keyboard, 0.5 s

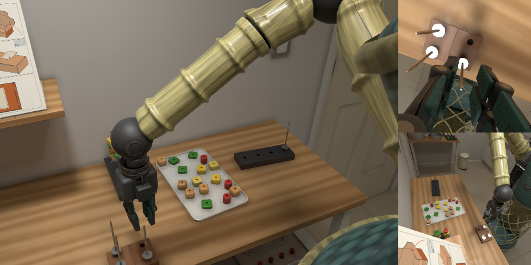R -136 641 597, 0 100 0, 86 0 50, 26. Base. Camera 814, 0 55 83, 100 -1 0

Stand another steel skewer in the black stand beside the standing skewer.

> f31
